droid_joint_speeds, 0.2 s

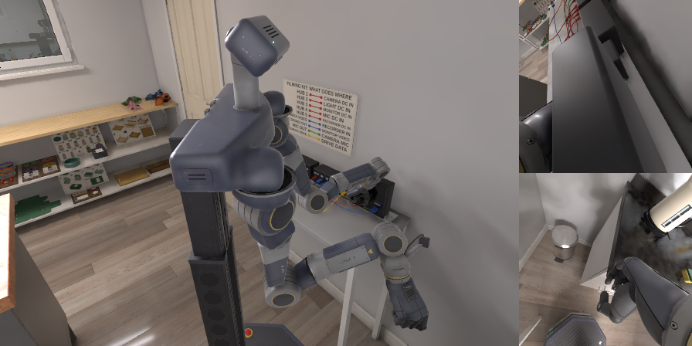R joints -45 13 36 105 -30 -102 62, 428 -187 110, -4 22 -97, 46 -86 -21, 6, tips 17 32 106, 18 62 108, 6 43 74, -10 40 66, -22 39 59. L joints -2 30 31 70 -38 -102 112, 447 394 39, 23 -9 -97, 75 -61 24, 0, tips 15 -40 104, 18 -59 107, 6 -45 63, -10 -42 56, -22 -42 51. Torso joints 724. Base. Camera 128 -698 835, -10 86 -49, 100 8 -5

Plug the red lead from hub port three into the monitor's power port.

[0.00, 0.01, 0.00, -0.01, -0.01, 0.00, 0.00, 0.94, 0.000, 0.000, 0.000, 0.000, 0.000, 0.000, 0.000, 0.000, 0.000, 0.000, 0.000, 0.000, 0.000, 0.000, 0.000, 0.06, 0.09, -0.01, -0.16, -0.05, 0.07, 0.08, 1.00, 0.000, 0.000, 0.000, 0.000, 0.000, 0.000, 0.000, 0.000, 0.000, 0.000, 0.000, 0.000, 0.000, 0.000, 0.000, 0.000, 0.000, 0.000, 0.00]
